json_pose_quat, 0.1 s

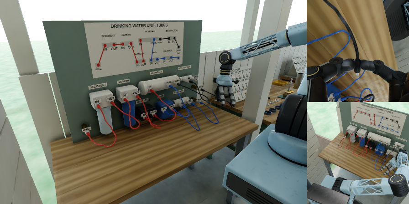R 538 -376 179, -6 19 -98, -78 61 16, 8, tips 0 -18 156, 30 124 157, 0 14 159, -30 120 161. Base. Camera 8 627 636, 71 -58 -39, -64 -76 -3
{"arm": {"position": [0.538, -0.376, 0.179], "rotation": [0.017, -0.432, 0.896, 0.100], "gripper": 0.008, "thumb": [0.000, -0.018, 0.156], "index": [0.030, 0.124, 0.157], "middle": [0.000, 0.014, 0.159], "ring": [-0.030, 0.120, 0.161]}, "base": [0.000, 0.000, 0.000]}

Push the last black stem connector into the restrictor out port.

{"arm": {"position": [0.568, -0.399, 0.218], "rotation": [0.024, -0.300, 0.944, 0.133], "gripper": 0.000, "thumb": [0.000, -0.004, 0.149], "index": [0.030, 0.126, 0.156], "middle": [0.000, -0.009, 0.144]}}
